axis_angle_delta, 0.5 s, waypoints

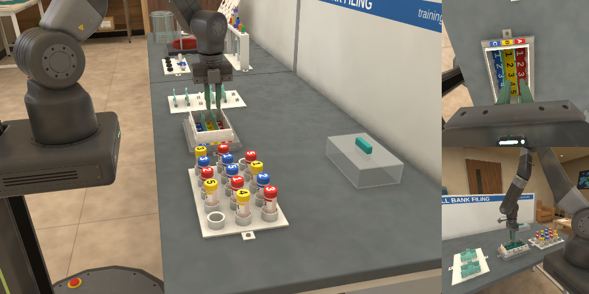R 441 161 101, 0 0 -100, 100 1 0, 18. Base. Camera 288 -889 502, 14 88 -46, 98 -18 -3

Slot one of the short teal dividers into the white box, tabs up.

position: -5.6 16.6 1.4; rotation: 0.61 0.57 0.55 0.1
base: 0.0 0.0 0.0
